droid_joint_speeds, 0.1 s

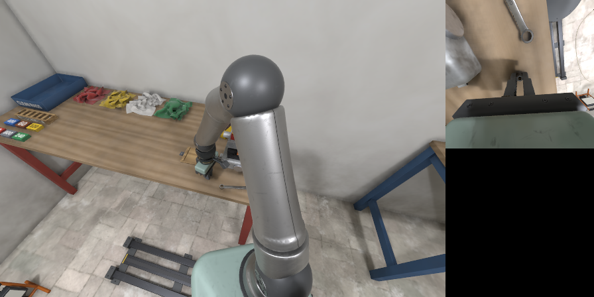R joints -12 29 7 122 -7 29 -29, 445 126 14, 0 0 -100, -79 61 -1, 12. Torso joints 471. Head -10 48. Camera 10 137 680, 65 -11 -75, -17 -99 0

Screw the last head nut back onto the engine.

[0.02, -0.12, 0.03, 0.00, 0.02, 0.12, -0.02, 1.00, 0.000, 0.00, 0.00]
